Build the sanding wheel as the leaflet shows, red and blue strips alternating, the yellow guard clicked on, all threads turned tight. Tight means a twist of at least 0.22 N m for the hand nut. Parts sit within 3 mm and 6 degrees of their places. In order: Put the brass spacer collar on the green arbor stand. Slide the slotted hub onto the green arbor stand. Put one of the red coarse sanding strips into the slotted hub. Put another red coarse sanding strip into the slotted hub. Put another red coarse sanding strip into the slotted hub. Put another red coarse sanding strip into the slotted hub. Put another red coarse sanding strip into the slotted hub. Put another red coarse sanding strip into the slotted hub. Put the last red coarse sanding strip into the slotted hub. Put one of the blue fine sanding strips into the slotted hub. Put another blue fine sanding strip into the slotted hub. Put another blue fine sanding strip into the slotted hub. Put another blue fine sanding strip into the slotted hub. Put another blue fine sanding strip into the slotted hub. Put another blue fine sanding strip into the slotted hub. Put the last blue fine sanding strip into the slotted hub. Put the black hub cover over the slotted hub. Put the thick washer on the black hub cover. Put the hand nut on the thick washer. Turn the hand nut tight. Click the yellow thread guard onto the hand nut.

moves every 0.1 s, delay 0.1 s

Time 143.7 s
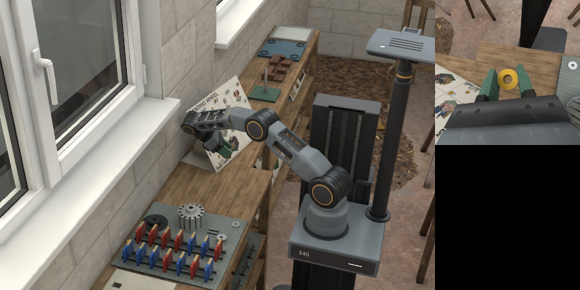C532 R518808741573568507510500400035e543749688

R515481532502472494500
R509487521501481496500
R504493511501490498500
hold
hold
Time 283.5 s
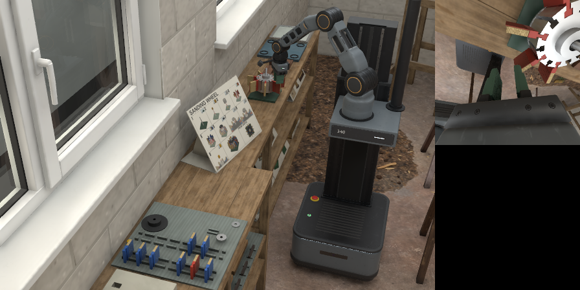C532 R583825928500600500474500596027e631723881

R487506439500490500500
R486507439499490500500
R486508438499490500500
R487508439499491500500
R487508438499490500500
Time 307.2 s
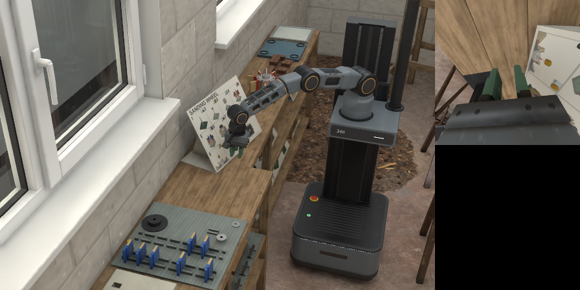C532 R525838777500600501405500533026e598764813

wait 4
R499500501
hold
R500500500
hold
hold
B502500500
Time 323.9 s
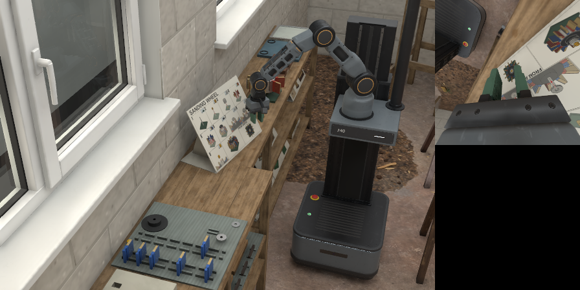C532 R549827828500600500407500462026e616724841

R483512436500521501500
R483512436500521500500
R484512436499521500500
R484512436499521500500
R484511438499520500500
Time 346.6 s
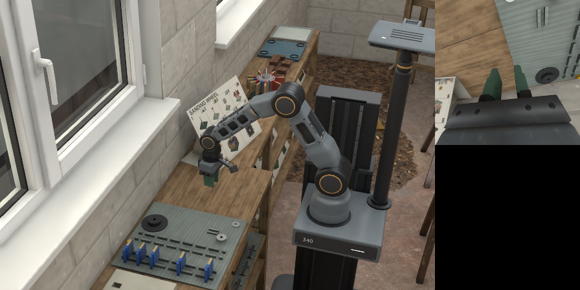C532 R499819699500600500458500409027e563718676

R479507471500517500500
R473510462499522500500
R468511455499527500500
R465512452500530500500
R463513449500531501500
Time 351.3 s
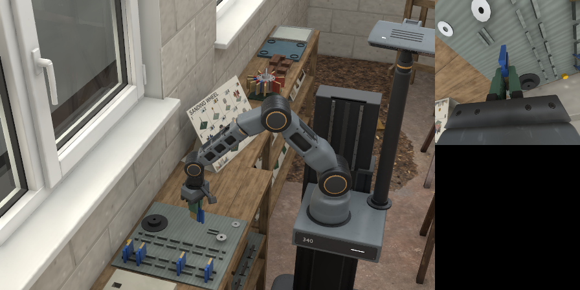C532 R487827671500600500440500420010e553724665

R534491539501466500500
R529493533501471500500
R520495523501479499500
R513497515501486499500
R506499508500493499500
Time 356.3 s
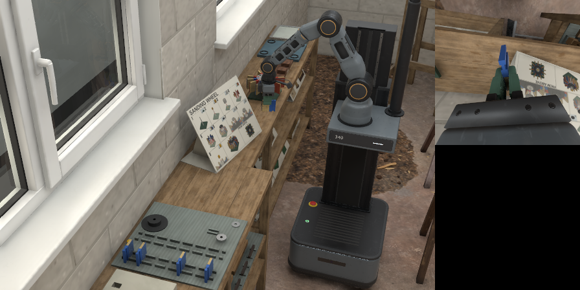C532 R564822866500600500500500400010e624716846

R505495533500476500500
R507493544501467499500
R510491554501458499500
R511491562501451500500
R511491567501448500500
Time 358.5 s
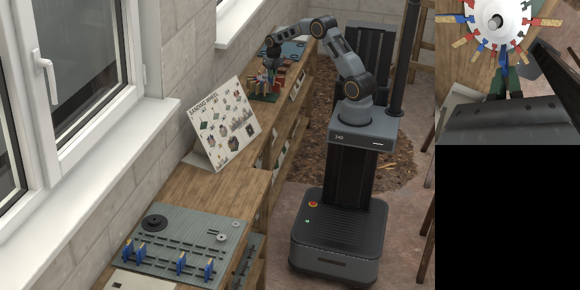C532 R576821936500600500595500532010e624731879

R499525499500501500500
R497525498500505500500
R491521497500514500500
R484515497500523500500
R478508498500531500500
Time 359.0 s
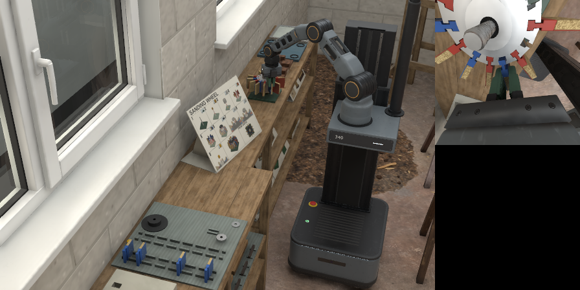C532 R573833935501600500598499518010e621737882

R475503500500536500500
R475500504500537501500
R476500506501535501500
R482500506500526500500
R489500505500517500510
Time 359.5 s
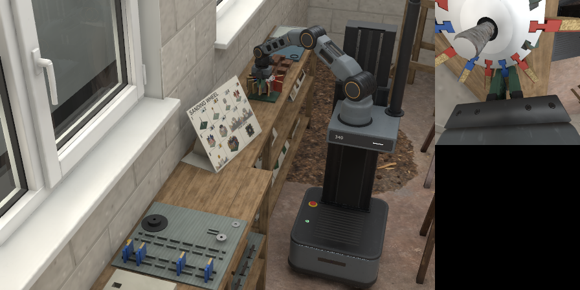C532 R561835937501600501590499456010e614745883

R495501502500509500505
R498502501
R499502500
hold
hold
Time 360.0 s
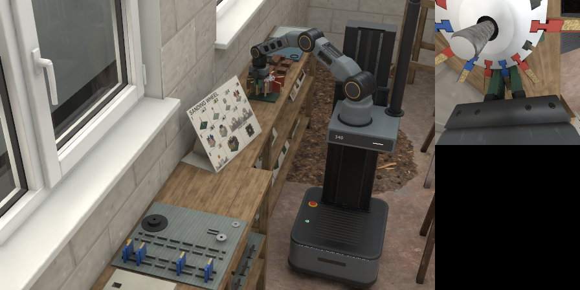C532 R559835938502600500584499446015e612749884

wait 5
R501500501
hold
hold
hold
R500490499500501500512
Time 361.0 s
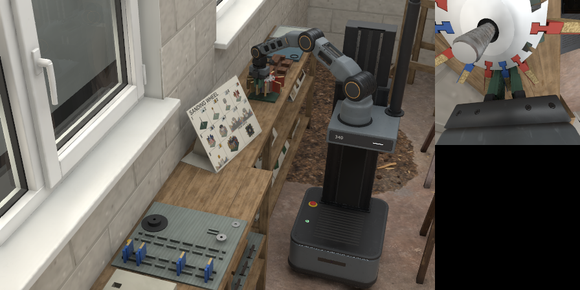C532 R559835938501600500584499446015e612749884

R500481497500502500500
R501479487500506500500
R501483475500512500500
R499487460500520500500
R498490446500526500500
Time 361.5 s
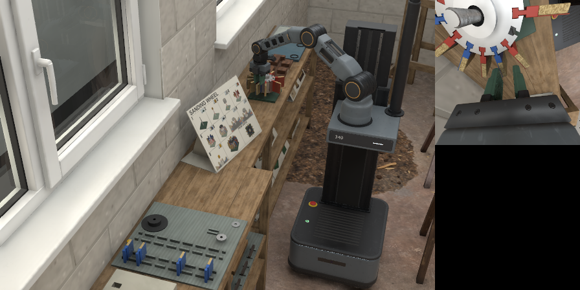C532 R560828933501600500579499438027e614741880

R498493437500529500500
R498495434499531500500
R497497433499532500500
R496498433499531500500
R495499433499531500500
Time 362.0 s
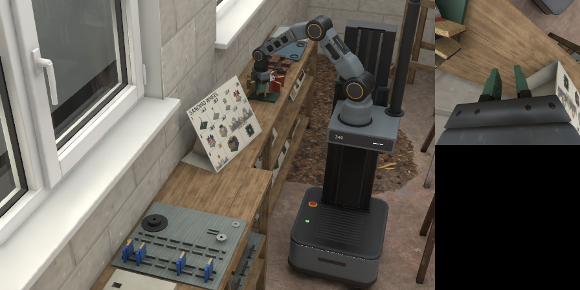C532 R558824900501600500536500407027e617726863

R493499433499531500500
R491501432499531500500
R489502432499532500500
R486504434499532500500
R484506435499531500500
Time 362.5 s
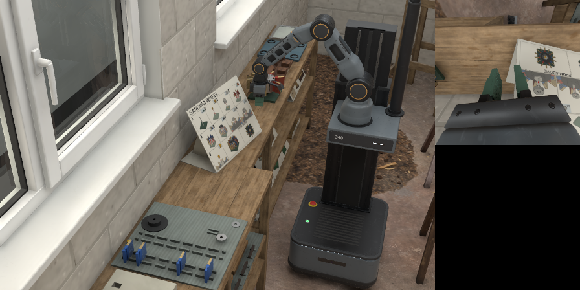C532 R555824864501600500478500402027e617720846

R481507434499531500500
R479508435499531500500
R477509435499531500500
R477509436499531500500
R477509436499531501500
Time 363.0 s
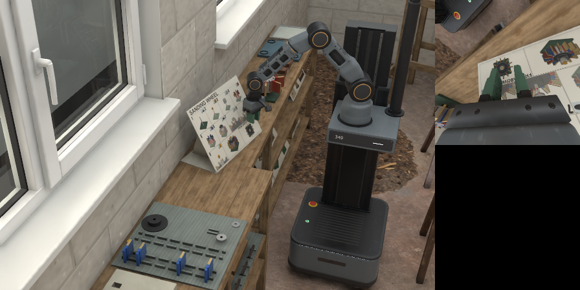C532 R545828830501600500428501430027e610725832

R476510436500531501500
R475511436500531500500
R475511437499531500500
R476510436499531500500
R476510437499530500500
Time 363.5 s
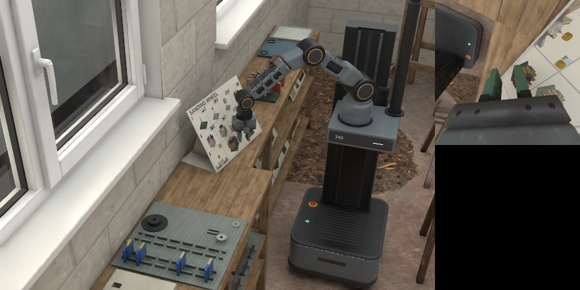C532 R533833796501600500402501481027e601738816

R478510441499528501500
R480509449500525501500
R485507461500519500500
R490505474499512500500
R495502488499506501500
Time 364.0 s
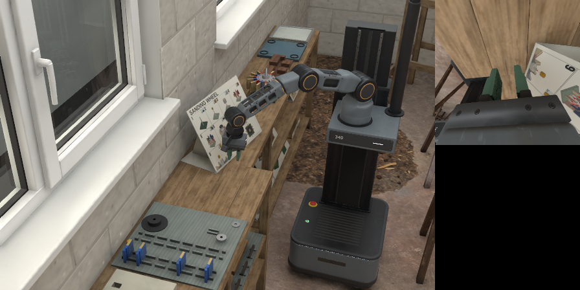C532 R522837768501600501404501528027e594760802

R498501496
hold
hold
hold
hold
R499500500
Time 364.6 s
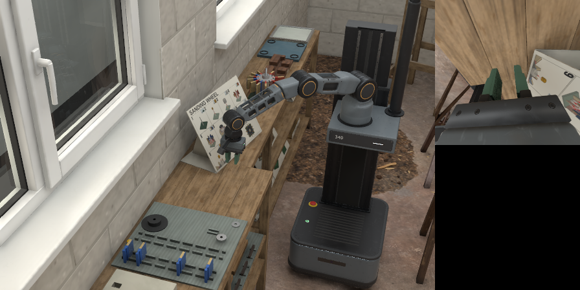C532 R521838765500600500406500533027e594764800

hold
hold
hold
B501500500
B506500500
B514500500
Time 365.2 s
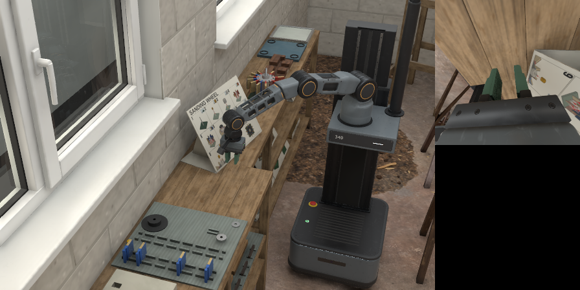C532 R520838765500600500406500533027e594765800

B522500500
B530500501
B536500501
B543500501
B548500501
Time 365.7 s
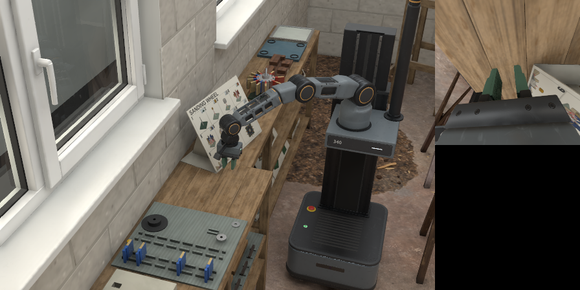C532 R516838753500600500406500533027e589765788

B554500501
B560500502
B564500502
B566500502
B569500501
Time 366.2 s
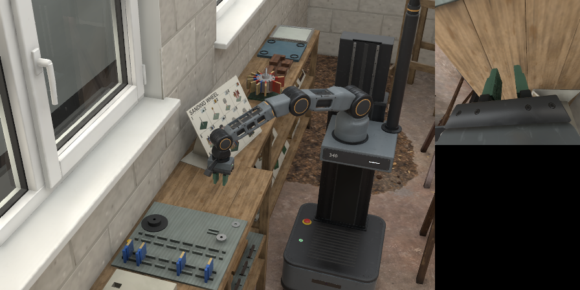C532 R507838723500600500406500533027e580765759

B571500501
B573500502
B573500502
B572500502
B571500501
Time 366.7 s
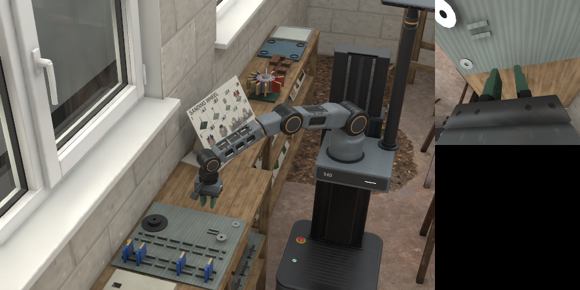C532 R495838687500600500405500532027e568765723

B569500502
B566500502
B563500502
B559500501
B554500501
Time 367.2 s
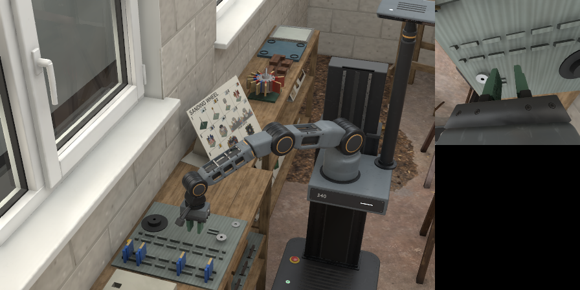C532 R484838651500600500405500532027e557765688

B548500501
B542500501
B535500500
B528500500
B521500500
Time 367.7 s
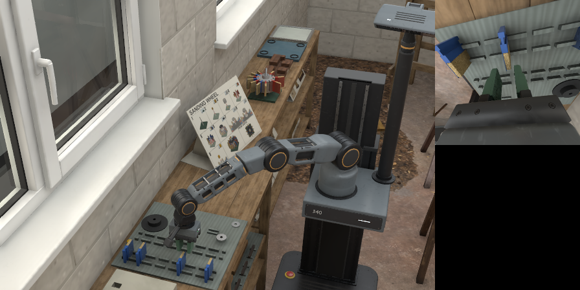C532 R477838627500600500405500531027e549765664

R500499501 B513500500
hold
hold
hold
hold
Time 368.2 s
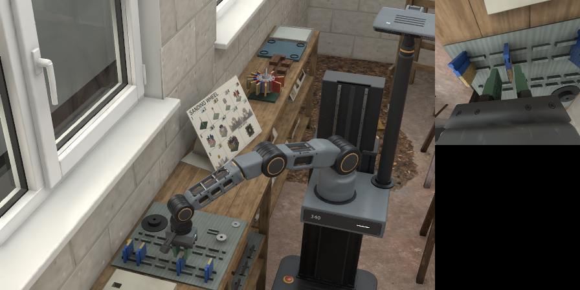C532 R475838621500600500405500531027e547765658

hold
hold
R500506503
R499513505500501500473
R499516504
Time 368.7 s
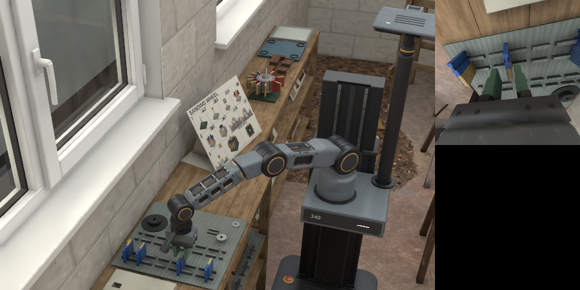C532 R475839622500600500405500531027e547765659

R499513501
R500508500
hold
hold
hold
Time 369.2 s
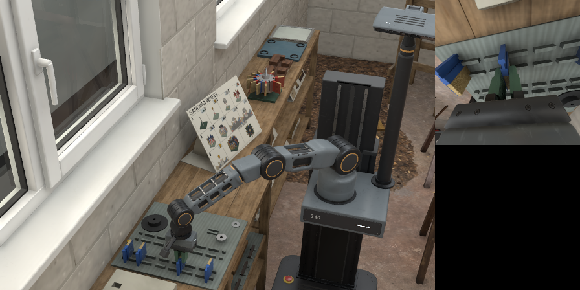C532 R474844623500600500405500532010e546768659

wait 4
R501500499
R501500498
hold
hold
hold
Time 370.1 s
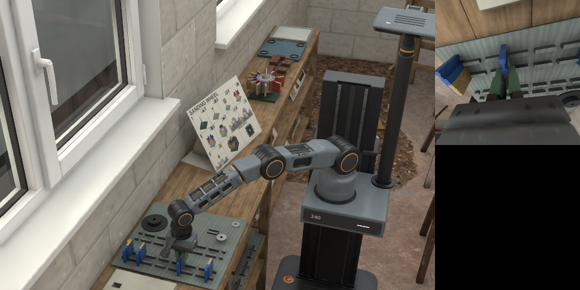C532 R475844623500600500405500532009e546768659

R501491502500499500500
R502483505500497500500
R506479515500491500500
R511481527500483500500
R516482542500474500500
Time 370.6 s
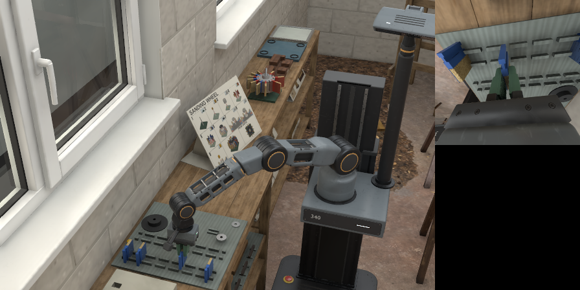C532 R476838627500600500403500523009e548761660

R520483553501467500500
R523486558501464500500
R524488560501462500500
R525489561501461499500
R525490563501460499500
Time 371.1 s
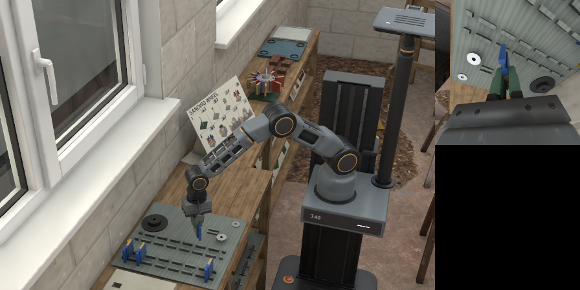C532 R488830656499600499408499460009e556736674

R524490562501461500500
R524490563501460500500
R524490562501460500500
R524491561501461500500
R522492555502466500500
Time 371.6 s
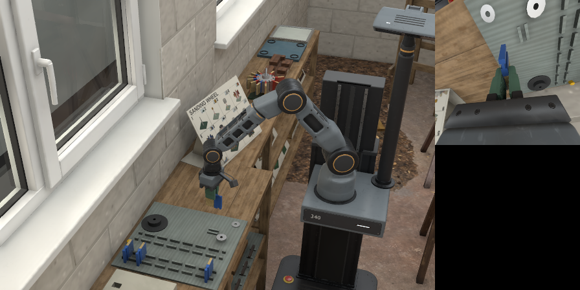C532 R501825689499600499459499409009e566722690

R518493548502471500500
R513495535501478499500
R508497523501485499500
R503499512501492500500
R501500504
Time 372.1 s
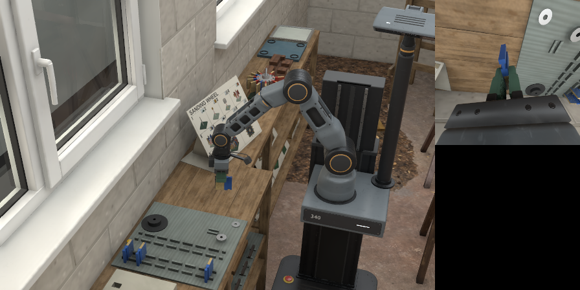C532 R509822708500600500500500400009e573717699

hold
hold
B499500500
B493500500
B486500500
B478500500
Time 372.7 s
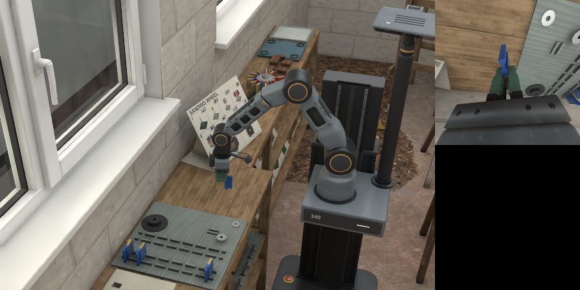C532 R509822709500600500501500400009e573717700

B470500500
B463500500
B457500499
B451500499
B445500499
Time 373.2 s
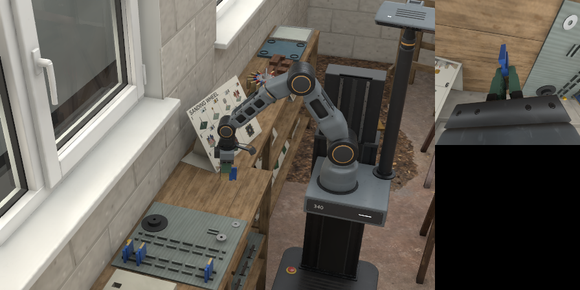C532 R514822726500600500501500400009e579717716

B439500499
B436500499
B433500499
B431500499
B428500500
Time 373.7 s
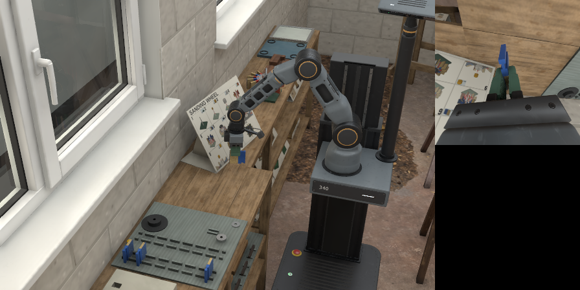C532 R525822757500600500501500400009e589717748

B428500500
B427500499
B428500499
B429500499
B432500499
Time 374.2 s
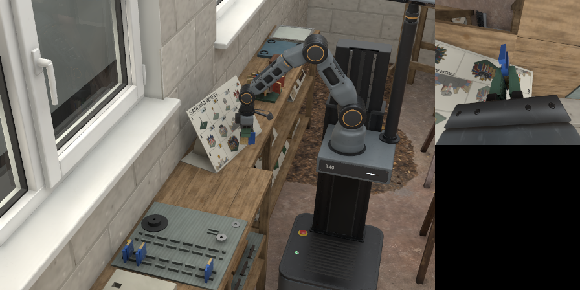C532 R537822794500600500501500400009e601717785

B436500499
B439500500
B445500500
B450500500
B456500499
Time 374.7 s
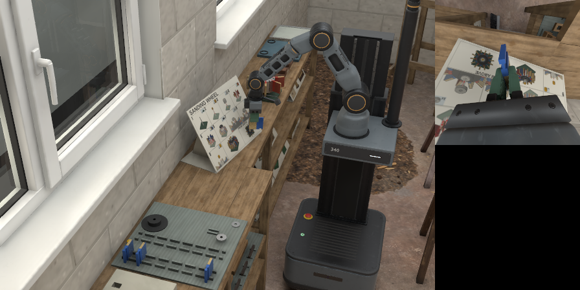C532 R548822827500600500500500400009e612717817

B462500499
B469500500
B477500500
B484500500
B492500500
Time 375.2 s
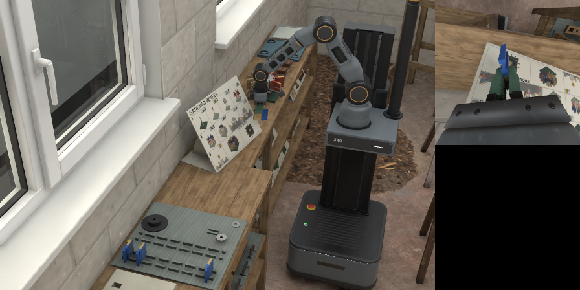C532 R554822845500600500500500400009e618717835

hold
hold
R503499510500494500500
R506497522500486500500
R509495537500478500500
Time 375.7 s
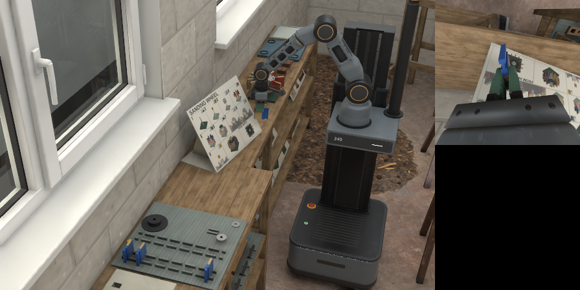C532 R555822848500600500504500400009e619717837

R512494548501471499500
R515492559501464499500
R516492564501461499500
R516492567502459500500
R516493568502458500500
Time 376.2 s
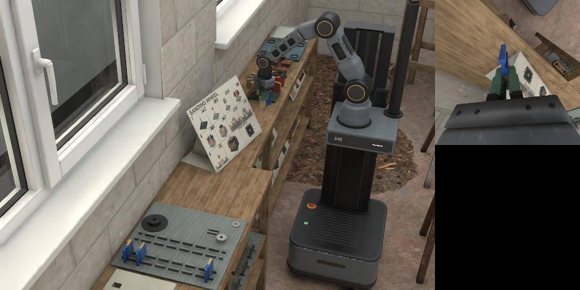C532 R561818874501600499556499417009e622717847

R516494567502459500500
R516495568502459499500
R516496568502459499500
R515498567501459500500
R514502561501463500500
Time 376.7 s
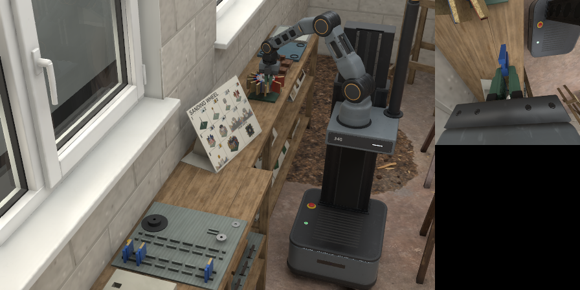C532 R570815910500600501598500480009e624721862

R512506552501468500500
R508506537500477500500
R505505525500484499500
R502503512
hold
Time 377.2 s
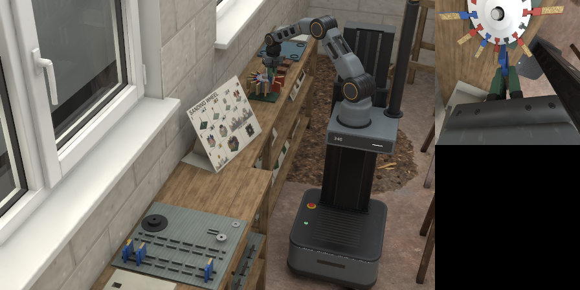C532 R575818935500600500595500531009e623731876

R500500500
hold
R500500500500499500500
hold
R501501500500499500500
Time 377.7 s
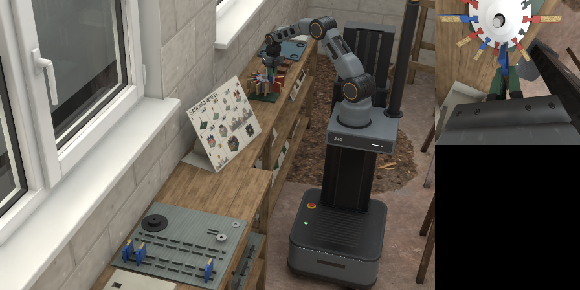C532 R575818936500600501594499533009e623731876

R502502501500498501500
R503506501500497501500
R502510500
R500518500
R499527500500501500500
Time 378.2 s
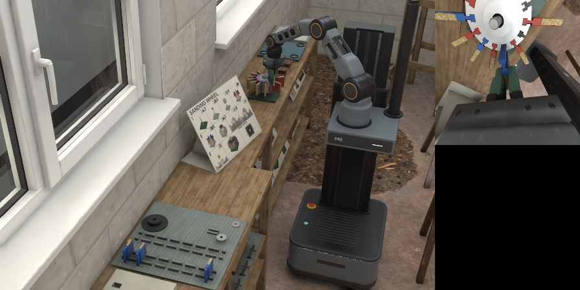C532 R576821936500600501593500536009e623732877

R498531499500502500500
R498528499500503500500
R498520499500502500510
R499510499500501500505
R499503499
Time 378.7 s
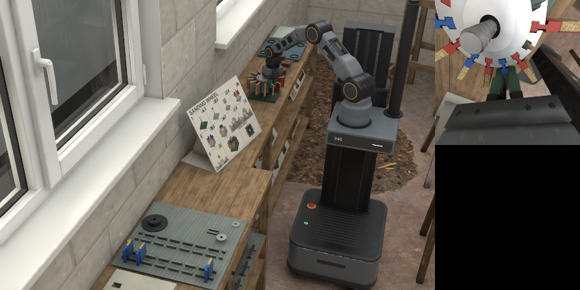C532 R576835936500600501595500533009e620738880

hold
hold
hold
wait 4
R501500502
hold
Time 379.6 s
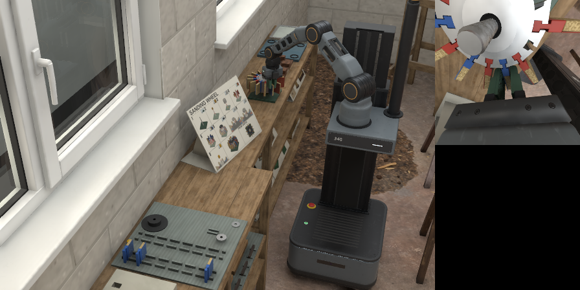C532 R575835936500600501595500533014e620738880

hold
hold
R500490499500500500512
R499480498500502500500
R498476491500508500500
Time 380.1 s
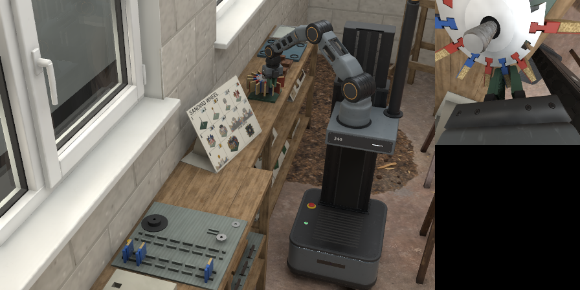C532 R576832936500600501595500532015e620738880

R496477481500516500500
R494479469500527500500
R492482459499536501500
R490486451499542501500
R489489448499545500500
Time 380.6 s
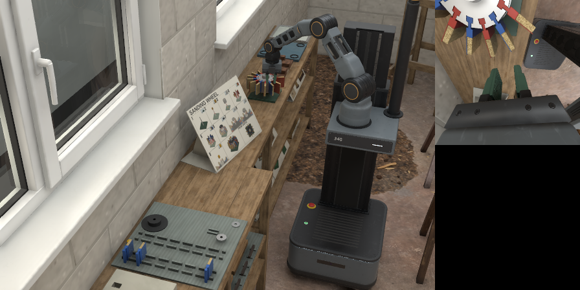C532 R573821921500600501599501487026e623727871

R490491452499542500500
R492494461499535500500
R494496473499525500500
R496498482499516500500
R498499491499508500500
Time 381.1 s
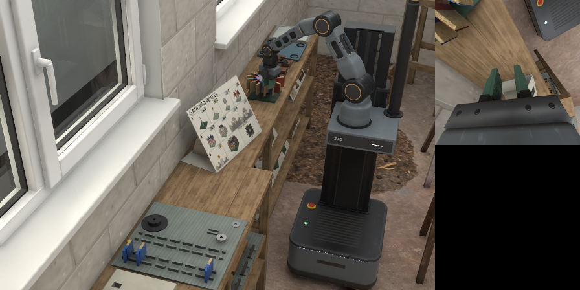C532 R568817900500600501572500431026e624720858

hold
R500500500
hold
hold
B502500500
B507500500
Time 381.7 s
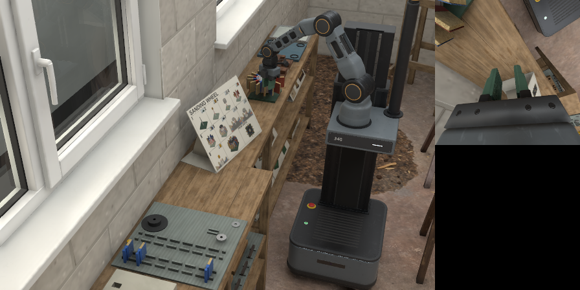C532 R568818899500600500569500428026e624719857

B514500500
B520500500
B525500500
B530500500
B536500500
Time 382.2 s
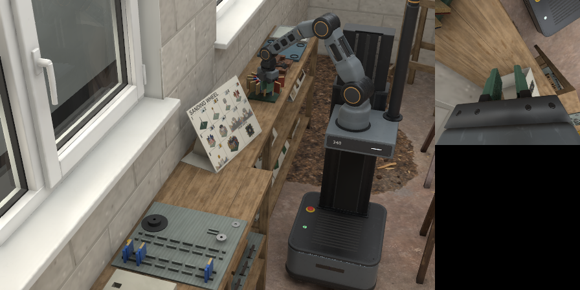C532 R565818890500600500569500428026e621719850

B541500500
B546500500
B551500500
B554500500
B559500501
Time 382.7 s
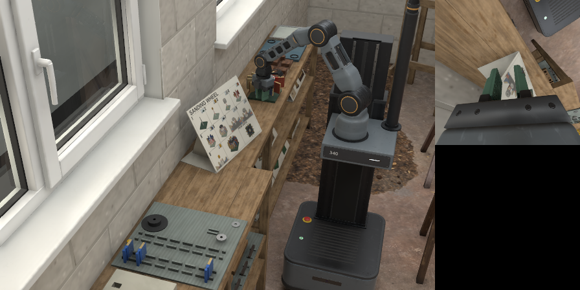C532 R558817867500600500569500428026e614719828

B562500501
B565500501
B568500500
B570500500
B571500500
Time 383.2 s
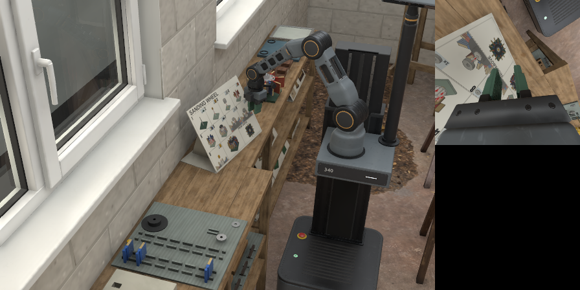C532 R546817834500600500569500428026e603719796

B574500500
B574500500
B576500500
B575500500
B574500501
